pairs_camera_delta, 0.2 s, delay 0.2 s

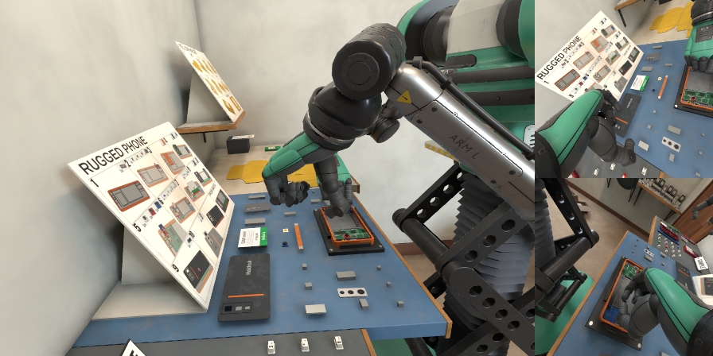R 193 72 711, 24 92 32, -1 33 -94, 0, tips 17 35 106, 19 55 108, 6 43 69, -10 41 61, -22 40 56. L 60 46 413, 19 89 42, 74 15 -65, 36, tips 15 -12 112, 15 -82 113, 6 -44 74, -10 -40 66, -22 -39 59. Base. Camera 349, -8 -94 -32

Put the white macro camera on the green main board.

R: position x=-4 y=+31 z=-83 rotation rx=-0.5 ry=-0.1 rz=+0.5 thumb thumb_x=+0 thumb_y=+3 thumb_z=-1 index index_x=+0 index_y=-3 index_z=-2 middle middle_x=+0 middle_y=+0 middle_z=+0 ring ring_x=+0 ring_y=+0 ring_z=+0 little little_x=+0 little_y=+0 little_z=+0 | L: position x=+0 y=+0 z=+0 rotation rx=+0.1 ry=+0.0 rz=+0.0 thumb thumb_x=+0 thumb_y=+0 thumb_z=+0 middle middle_x=+0 middle_y=+0 middle_z=+0 ring ring_x=+0 ring_y=+0 ring_z=+0 little little_x=+0 little_y=+0 little_z=+0 | base forward=+0 left=+0 turn_left=+0.0
